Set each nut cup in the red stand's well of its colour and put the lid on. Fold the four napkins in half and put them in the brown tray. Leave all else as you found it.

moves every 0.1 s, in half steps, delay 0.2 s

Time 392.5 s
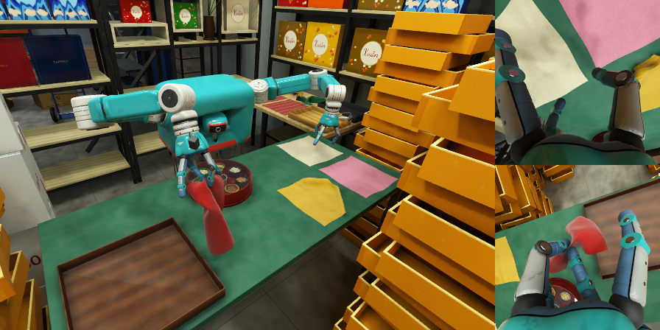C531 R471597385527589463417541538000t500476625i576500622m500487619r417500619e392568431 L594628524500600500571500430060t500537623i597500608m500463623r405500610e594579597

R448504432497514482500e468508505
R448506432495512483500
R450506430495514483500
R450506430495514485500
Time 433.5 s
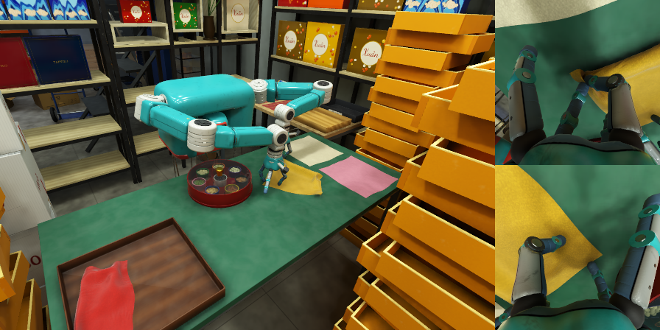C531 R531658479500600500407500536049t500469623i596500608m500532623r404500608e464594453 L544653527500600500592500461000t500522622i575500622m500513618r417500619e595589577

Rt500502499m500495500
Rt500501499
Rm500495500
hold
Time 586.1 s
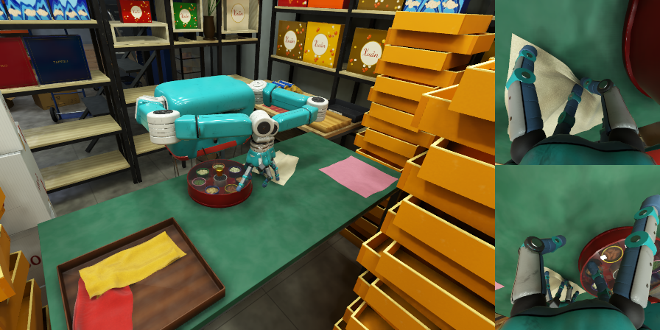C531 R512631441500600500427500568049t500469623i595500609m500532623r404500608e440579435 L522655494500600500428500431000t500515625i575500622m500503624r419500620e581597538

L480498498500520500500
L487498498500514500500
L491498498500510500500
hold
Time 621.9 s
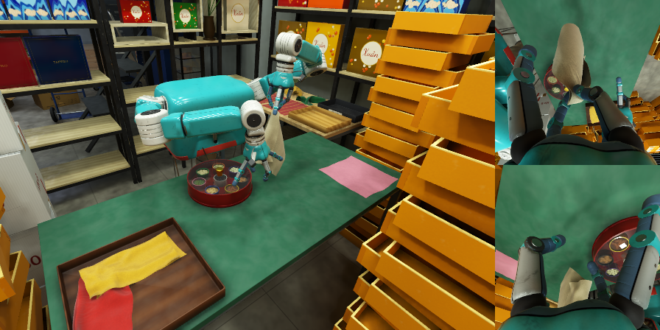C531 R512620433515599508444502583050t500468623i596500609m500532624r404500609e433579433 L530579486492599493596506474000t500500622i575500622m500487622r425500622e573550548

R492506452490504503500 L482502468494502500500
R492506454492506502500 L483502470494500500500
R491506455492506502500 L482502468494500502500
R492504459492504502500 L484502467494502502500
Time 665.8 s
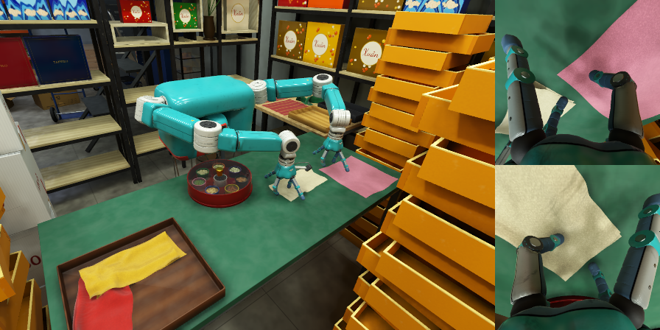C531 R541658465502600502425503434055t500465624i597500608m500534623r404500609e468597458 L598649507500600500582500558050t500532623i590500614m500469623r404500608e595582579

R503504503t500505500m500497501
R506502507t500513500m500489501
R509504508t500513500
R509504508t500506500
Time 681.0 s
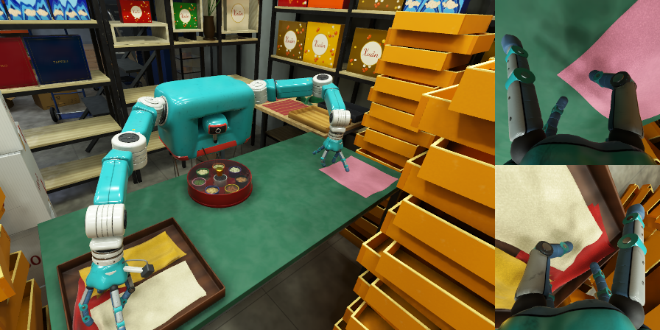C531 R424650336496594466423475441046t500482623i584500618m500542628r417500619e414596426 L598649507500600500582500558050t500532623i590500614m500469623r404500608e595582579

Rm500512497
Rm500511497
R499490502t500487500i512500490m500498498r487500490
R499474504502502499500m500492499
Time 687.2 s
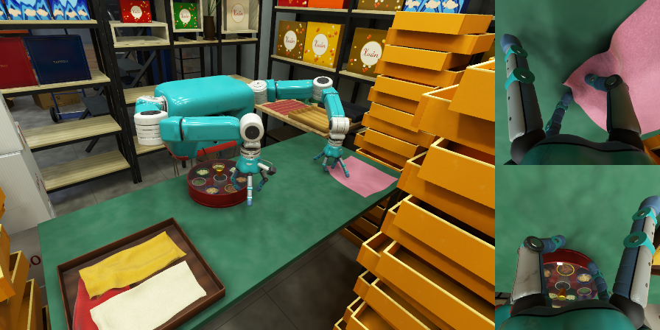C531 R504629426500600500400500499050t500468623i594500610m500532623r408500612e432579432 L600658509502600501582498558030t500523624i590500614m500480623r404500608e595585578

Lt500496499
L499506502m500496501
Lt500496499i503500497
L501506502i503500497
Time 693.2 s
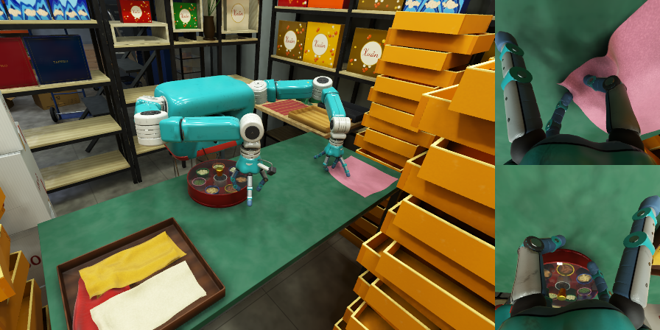C531 R504629426500600500400500499050t500468623i594500610m500532623r408500612e432579432 L602657510501600501582499558028t500521624i594500611m500480624r404500608e595585580

Lt500499499
L498496501t500499499m500499500
L499496502502500499500
L499496502t500499500
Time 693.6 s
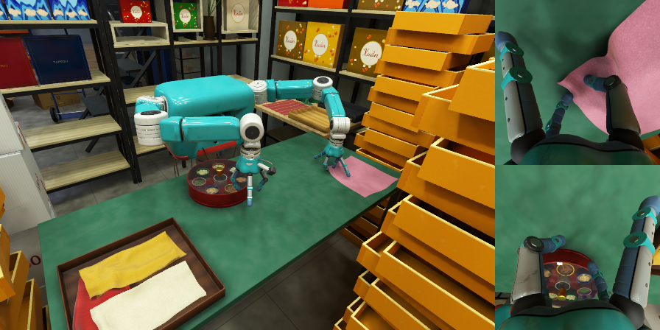C531 R504629426500600500400500499050t500468623i594500610m500532623r408500612e432579432 L602658509503600501582497558027t500521624i594500611m500481623r404500608e595585579

Li503500497
hold
hold
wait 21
Lt500504500m500496500
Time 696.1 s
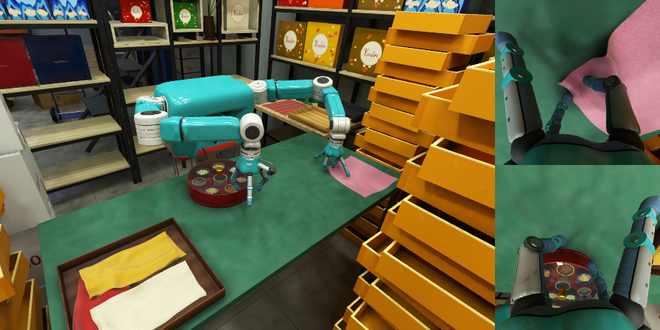C531 R504629426500600500400500499050t500468623i594500610m500532623r408500612e432579432 L602657510503600502582496558026t500520623i593500611m500480623r404500608e595585579

L501496502t500512500m500488500
L501494502498500501500t500512500m500488500
L501492502
L501492502499500502500
L501492502499500502500
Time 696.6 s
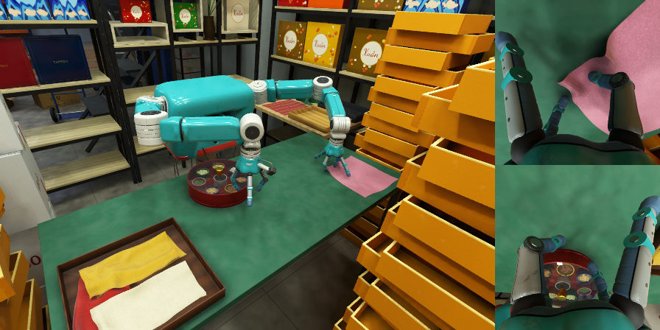C531 R504629426500600500400500499050t500468623i594500610m500532623r408500612e432579432 L602657510503600502582497558047t500531623i593500611m500470623r404500608e595585579

L501492504497500503500
L501492504
L504496505
L506498505
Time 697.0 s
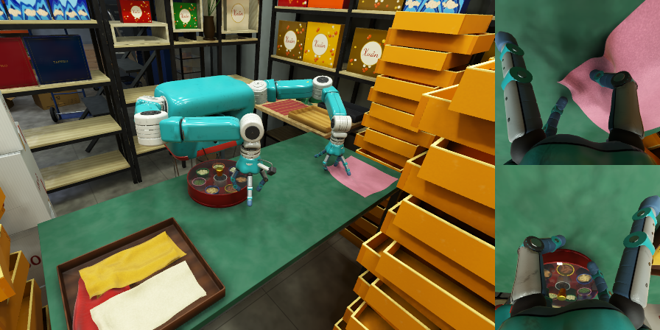C531 R504629426500600500400500499050t500468623i594500610m500532623r408500612e432579432 L602656510501600500582499558052t500533623i593500611m500468623r404500608e595585580

L503502503
L501504502
L499504502
L498504501
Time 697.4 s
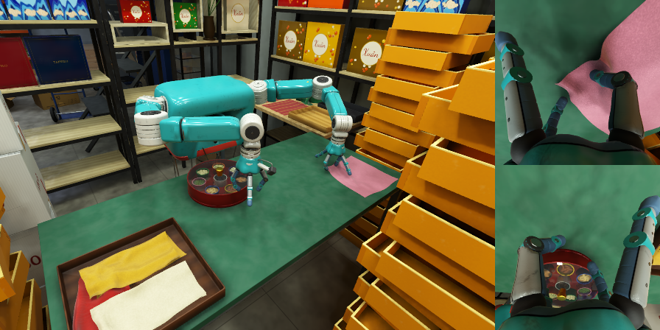C531 R504629426500600500400500499050t500468623i594500610m500532623r408500612e432579432 L603656511501600500582499558052t500533623i593500611m500468623r404500608e595585581

L498504501
L500502500
L501502502
hold
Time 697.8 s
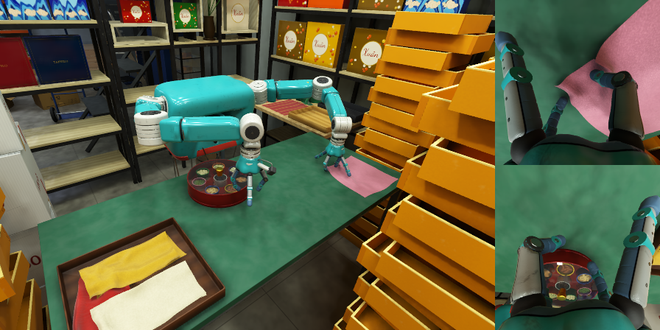C531 R504629426500600500400500499050t500468623i594500610m500532623r408500612e432579432 L603658511501600500582499558052t500533623i593500611m500468623r404500608e595585581

hold
Lt500495500m500504500
hold
Lt500495500
Lt500499500m500504501
Lm500504501
Lm500504500
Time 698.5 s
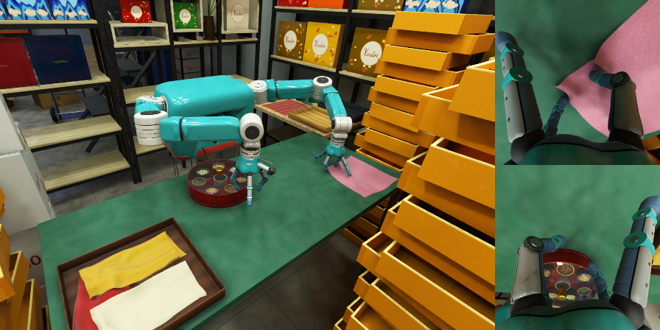C531 R504629426500600500400500499050t500468623i594500610m500532623r408500612e432579432 L603658511501600500582499558048t500531623i593500611m500470623r404500608e595585581

Lm500505500
Lm500505500
Lm500505500
Lm500506500
Lm500506500
Lm500507500
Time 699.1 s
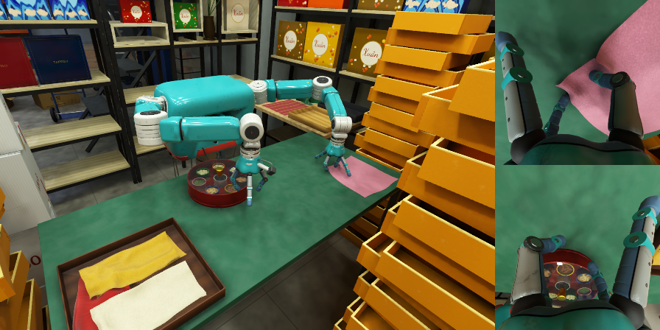C531 R504629426500600500400500499050t500468623i594500610m500532623r408500612e432579432 L603658510500600500582500558045t500531624i593500611m500473624r404500608e595585581

Lm500507499
Lm500508499
Lm500508499
Lm500508499
Lm500508499
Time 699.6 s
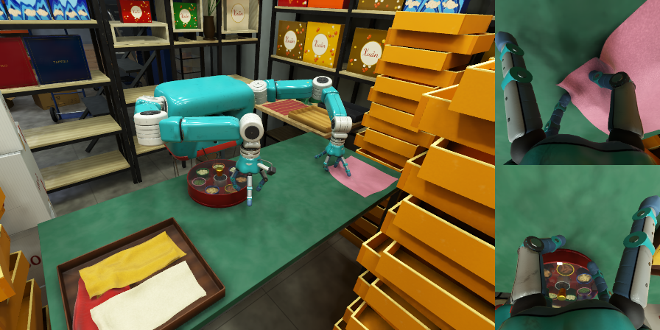C531 R504629426500600500400500499050t500468623i594500610m500532623r408500612e432579432 L603657510500600499582500557042t500531624i593500611m500476624r404500608e595585581

Lm500509499
hold
Lm500509499
Lm500510498
Lm500511498
Lm500511498
Lm500510498
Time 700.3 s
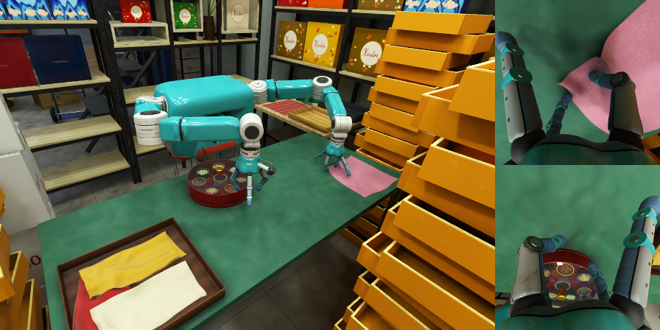C531 R504629426500600500400500499050t500468623i594500610m500532623r408500612e432579432 L603657510500600499582500557037t500531623i594500611m500480625r404500608e595585581

Lm500509499
Lm500509498
Lm500508499
Lm500509498
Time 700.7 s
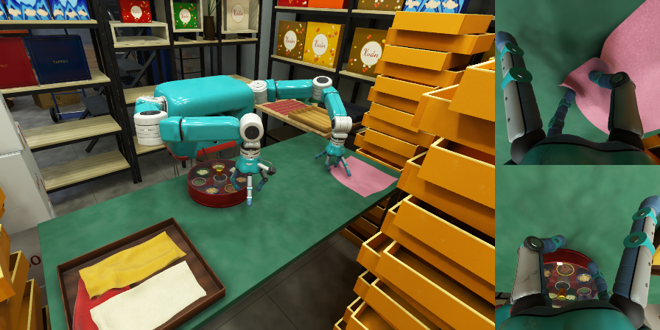C531 R504629426500600500400500499050t500468623i594500610m500532623r408500612e432579432 L603657510500600499582500558030t500531623i594500611m500487625r404500608e595585581

Lm500508499
Lm500510501
Lm500510500
Lt500494498i502500498m500513494
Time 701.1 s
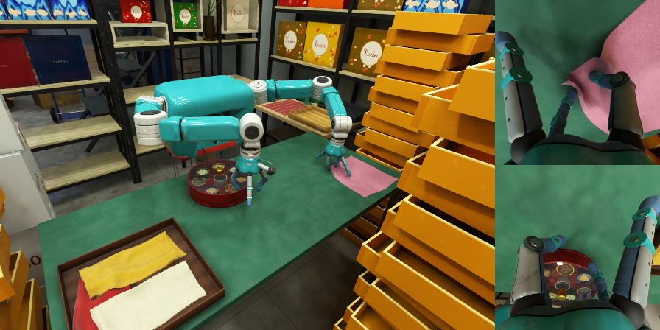C531 R504629426500600500400500499050t500468623i594500610m500532623r408500612e432579432 L603657510500600499582500558025t500531623i594500611m500493625r404500608e595585581

Lt500482494i500500499m500526480r501500502
Lt500474487i498500502m500534466r503500503
Lt500476487i496500503m500528471r505500504
Li495500503m500524478r505500504
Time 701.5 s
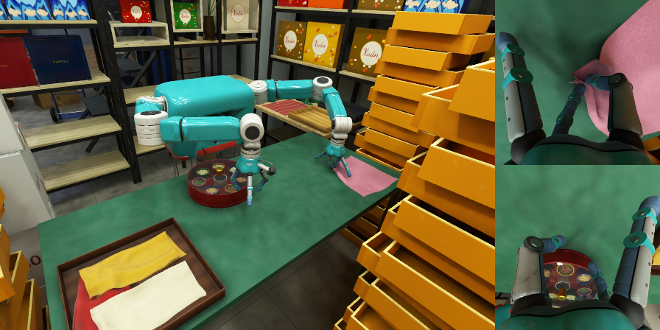C531 R504629426500600500400500499050t500468623i594500610m500532623r408500612e432579432 L603658511501600500582500558000t500523621i592500612m500510618r404500609e595586581

Li495500503r505500504
Li494500504m500523477r505500504
L501500504t500477487i494500503m500523477r506500504
Li494500503m500523476r506500504
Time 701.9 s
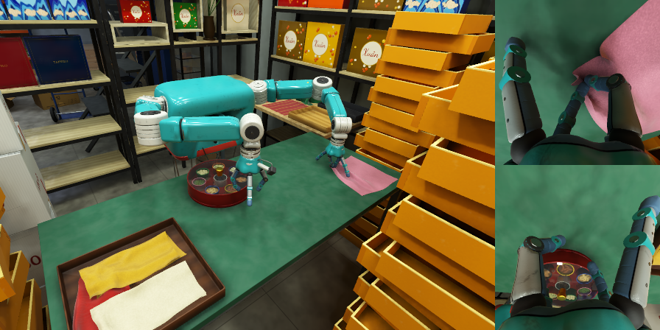C531 R504629426500600500400500499050t500468623i594500610m500532623r408500612e432579432 L603658510501600500582499558000t500523622i586500616m500514617r410500614e595586581

Lt500476486i494500503m500523476r506500504
Li495500503m500523476r506500503
Li495500502r506500503
hold
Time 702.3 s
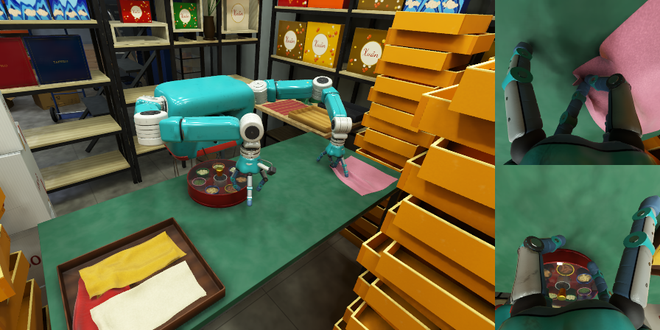C531 R504629426500600500400500499050t500468623i594500610m500532623r408500612e432579432 L603658510501600500582499558000t500523622i579500620m500515617r417500618e595585581

L501500504m500523475r505500502
Lt500475486
L504500505
hold
Lm500524474
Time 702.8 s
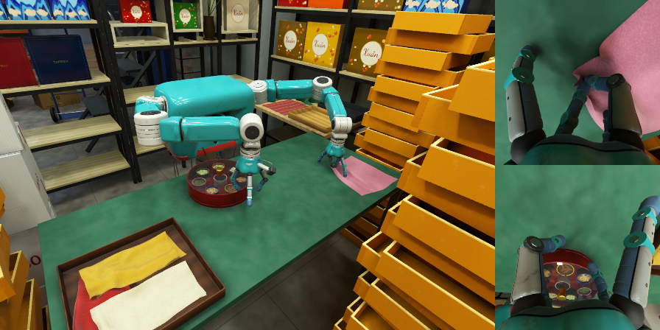C531 R504629426500600500400500499050t500468623i594500610m500532623r408500612e432579432 L603658511501600500582499558000t500523622i575500622m500515617r424500621e595585581

Lt500475485
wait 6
L501498504
hold
L501494502
L499492502
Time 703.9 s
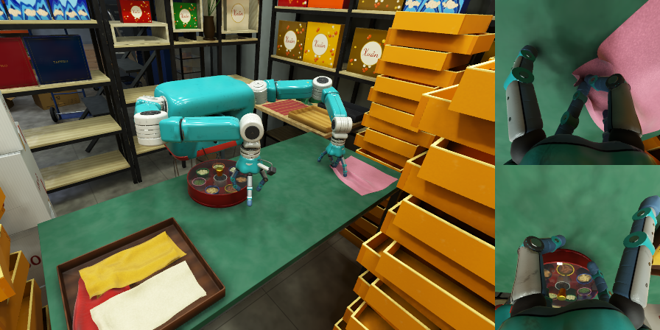C531 R504629426500600500400500499050t500468623i594500610m500532623r408500612e432579432 L604658511501600500582499558000t500523622i575500622m500516617r425500622e595585581

L498490501
L498488499
L498488499
L496488499
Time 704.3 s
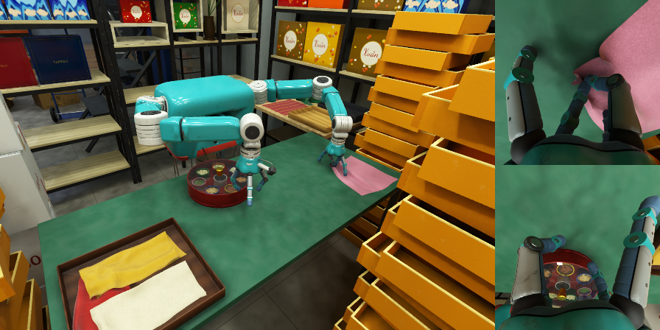C531 R504629426500600500400500499050t500468623i594500610m500532623r408500612e432579432 L604657511501600500582499558000t500523622i575500622m500516616r425500622e595585581

L493488498
L493490498
L496494499
hold
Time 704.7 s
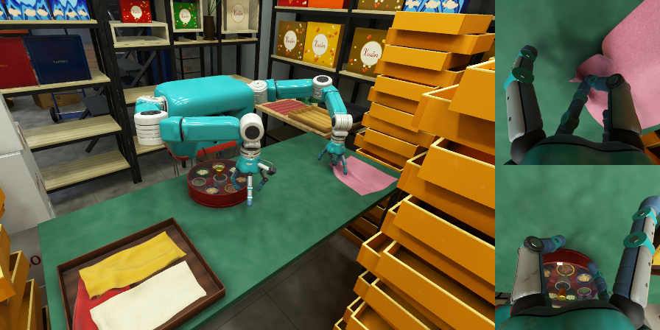C531 R504629426500600500400500499050t500468623i594500610m500532623r408500612e432579432 L603655510501600500582499558000t500523622i575500622m500516616r425500622e595584581

hold
L500496500t500477488i502500499m500518481r498500499
Lt500489495i508500496m500498498r490500495
L499492502t500503500i515500492m500473506r487500493
L499490502t500509501i518500489m500455507r484500490
L501490502t500512502i514500490m500457506r487500491
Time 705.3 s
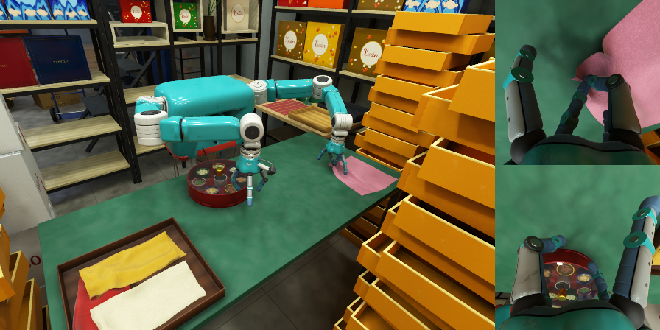C531 R504629426500600500400500499050t500468623i594500610m500532623r408500612e432579432 L603654510501600500582499558000t500523622i577500620m500515617r422500620e595584581

L501490502
L501490502t500502500
L501490502m500495500
L501490502
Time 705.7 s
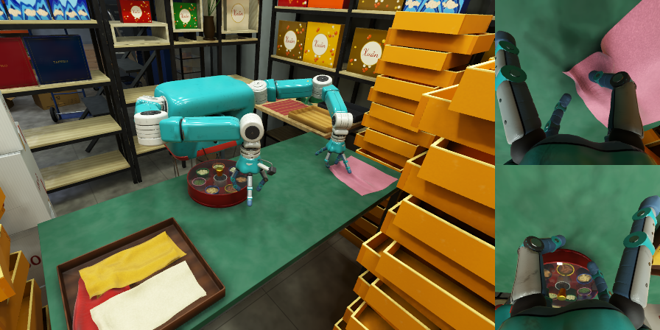C531 R504629426500600500400500499050t500468623i594500610m500532623r408500612e432579432 L603653510501600500582499558045t500531623i595500610m500473623r405500610e595584581

L501490502
L501490502
L501492502
L501494502
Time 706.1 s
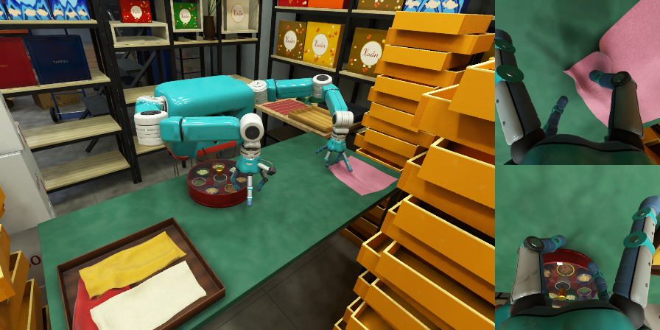C531 R504629426500600500400500499050t500468623i594500610m500532623r408500612e432579432 L603652510501600500582499558050t500532623i596500608m500469623r404500609e595583582

L499494502
hold
hold
hold
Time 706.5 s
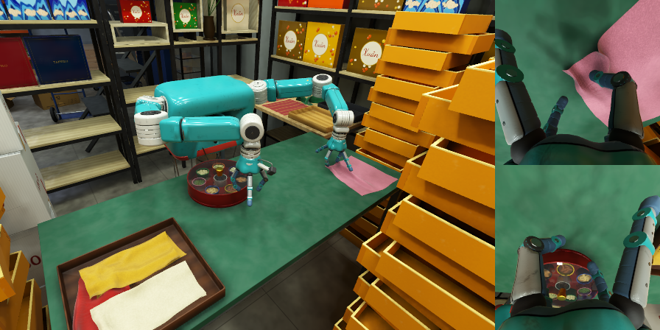C531 R504629426500600500400500499050t500468623i594500610m500532623r408500612e432579432 L603651511501600500582499558050t500532623i596500608m500469623r404500609e595583582

L501500502m500502500
L501504502t500492498i498500502m500512496r501500501
L503508503t500497500i500500501m500503500r500500499
L503512503t500494498i499500501m500510497r501500500
L503514503t500485494i496500504m500521491r502500502
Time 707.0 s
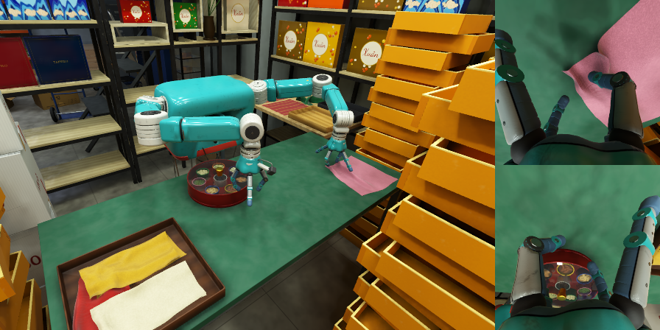C531 R504629426500600500400500499050t500468623i594500610m500532623r408500612e432579432 L603651511501600500582499558040t500528622i596500609m500474622r404500609e595583582

L503514503t500501501i501500499m500497501r498500498
L503514503
L501514502i503500497
L499512502r497500497
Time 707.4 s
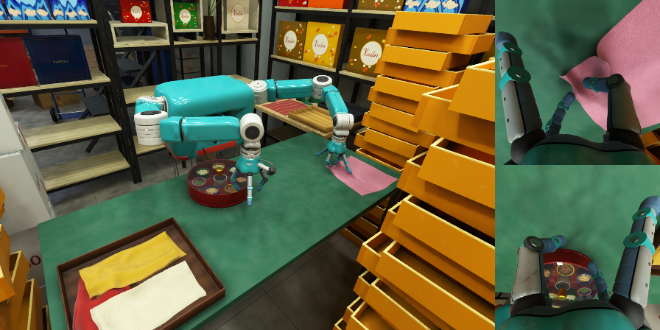C531 R504629426500600500400500499050t500468623i594500610m500532623r408500612e432579432 L604655511501600500582499558026t500522621i594500610m500482620r407500611e595584582

L499508502
L498506501
hold
L498502501
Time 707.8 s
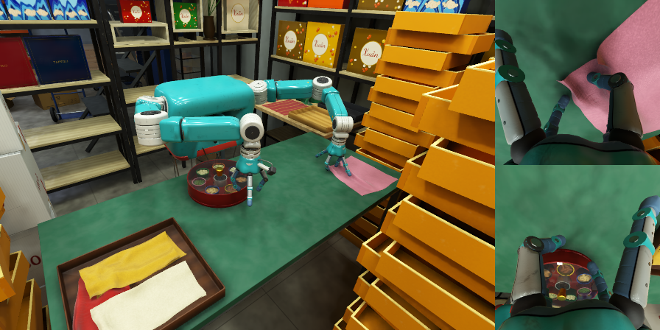C531 R504629426500600500400500499050t500468623i594500610m500532623r408500612e432579432 L605658511501600500582499558041t500528623i596500608m500473623r407500611e595586582

hold
Lm500499501
hold
L501502502t500496500m500502501
L503502503t500495500m500504500
L506502505
L508504506t500495500m500505500
L509502508t500495500m500505500
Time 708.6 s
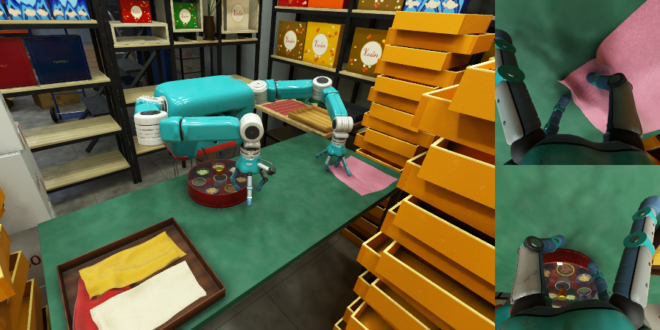C531 R504629426500600500400500499050t500468623i594500610m500532623r408500612e432579432 L605658511501600500582500557039t500526623i596500608m500473623r407500611e596586581

L509502510t500495500
L509504510t500495500m500507499
L507504508t500495500
L507504508t500495500m500507499
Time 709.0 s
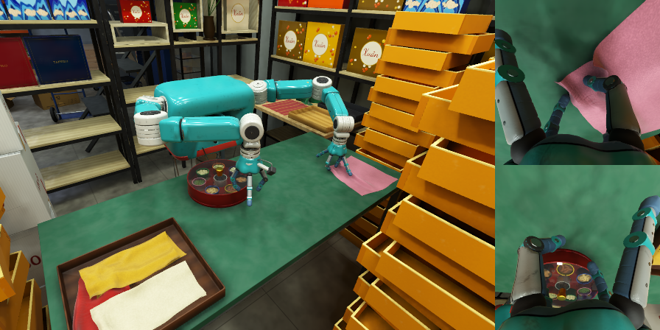C531 R504629426500600500400500499050t500468623i594500610m500532623r408500612e432579432 L606657512500600500582500557033t500520623i596500608m500474624r407500611e596586582

L509504510t500495500m500507499
L509504510t500495500
L507504508t500495500m500506499
L506504507t500495500m500506500
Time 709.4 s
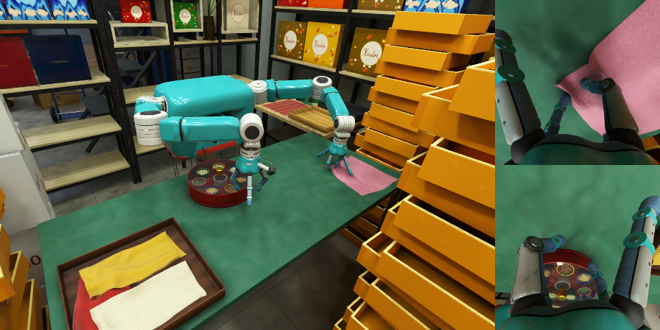C531 R504629426500600500400500499050t500468623i594500610m500532623r408500612e432579432 L607658513500600499582500557024t500513623i596500608m500476624r407500611e596586583

L504502507t500495500m500506500
Lt500495500m500505500
Lt500495500m500507499
Lt500495500m500507499
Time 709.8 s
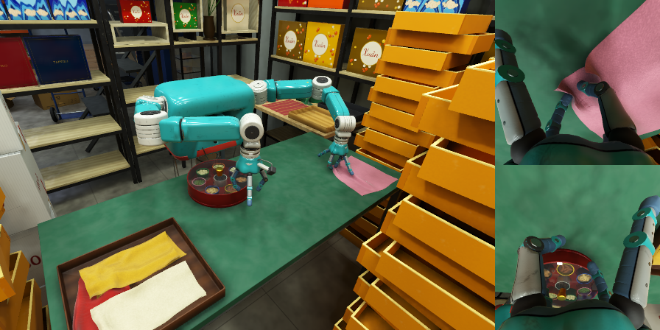C531 R504629426500600500400500499050t500468623i594500610m500532623r408500612e432579432 L608657513501600500582500558014t500507623i596500608m500480624r407500611e596586583

Lt500495500m500507499
Lt500496500m500507499
Lm500506500
Lt500500499m500507499
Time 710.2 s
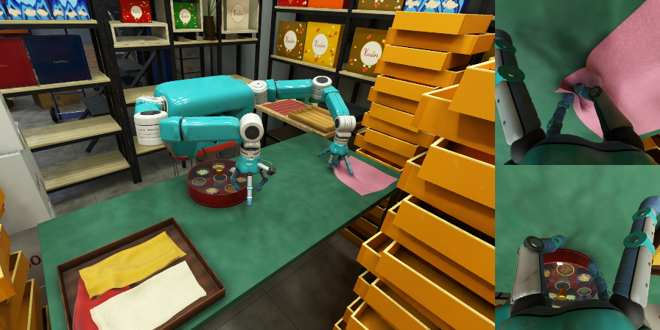C531 R504629426500600500400500499050t500468623i594500610m500532623r408500612e432579432 L608658514501600500582500558004t500501623i596500608m500484624r407500611e596586583

Lm500508499
L501504504m500508499
Lm500508499
L504502505m500509498
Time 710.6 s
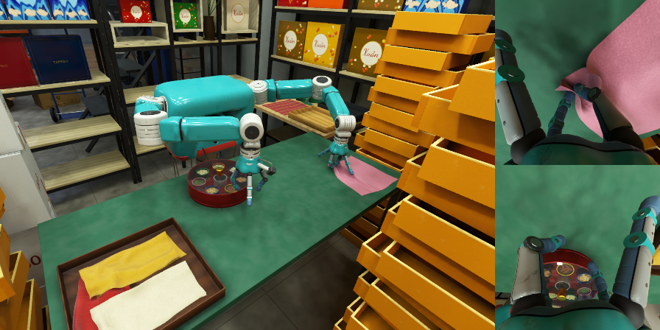C531 R504629426500600500400500499050t500468623i594500610m500532623r408500612e432579432 L608657513500600500582500558002t500501624i596500608m500486625r407500611e596586583

L504498505m500511499
L499492502m500512500
L486486496m500512498
L476484490t500489493i499500501m500519487r497500498
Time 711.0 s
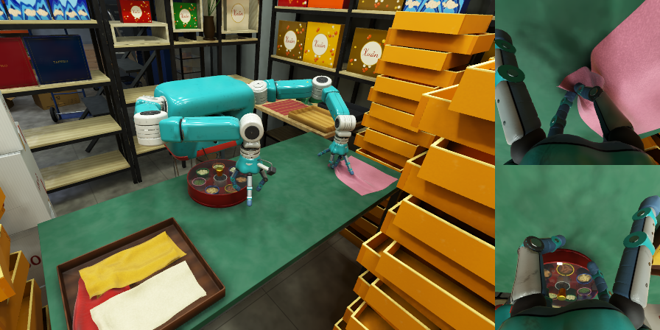C531 R504629426500600500400500499050t500468623i594500610m500532623r408500612e432579432 L608657513500600500582500558000t500503624i596500608m500489626r407500611e596585583

L471486486t500478485i496500504m500535473r500500499
L468492483t500470476i495500504m500544456r503500502
L468494483i495500504m500545457r505500504
L466494483i495500504r505500504e499496482
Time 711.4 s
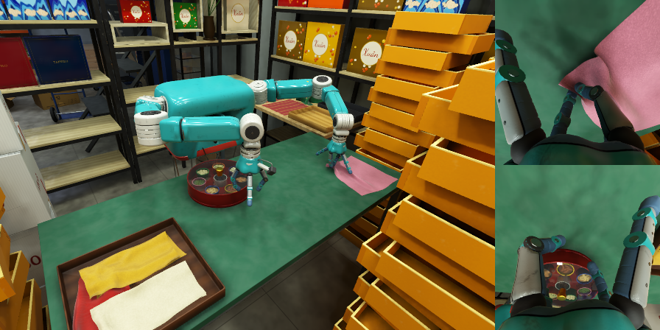C531 R504629426500600500400500499050t500468623i594500610m500532623r408500612e432579432 L604655512501600500582499558000t500502623i595500609m500492628r406500611e595585582

L466494483i495500504r505500504e498494480
L466494485i494500504r506500504
L464498486501502502500i494500504r506500504
L466498485i494500504r506500503
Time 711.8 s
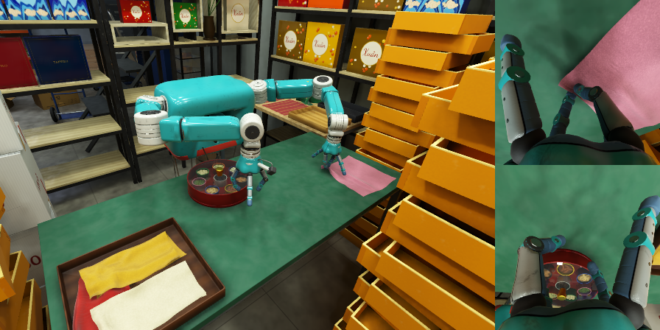C531 R504629426500600500400500499050t500468623i594500610m500532623r408500612e432579432 L597654507501600500582499558000t500501623i589500614m500491628r412500615e595584579

L466496485498502501500i494500503r505500503
L464496486498504501500i496500502r504500502
L464498486i497500501r504500502
L467498487500502500500i496500502
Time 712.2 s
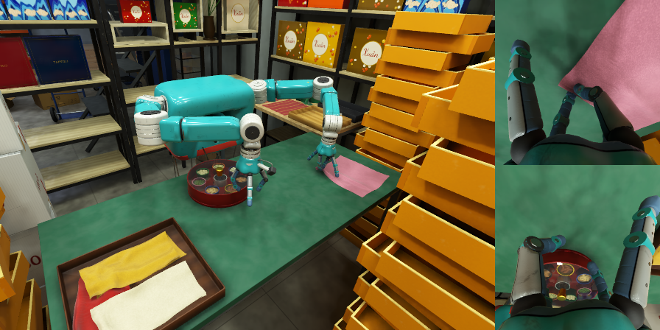C531 R504629426500600500400500499050t500468623i594500610m500532623r408500612e432579432 L590654504500600500582500557000t500501623i582500619m500491628r419500619e595584575

L471496488r503500501
L478496490i497500502r503500501
L486498494500502500500i498500501
L491498497
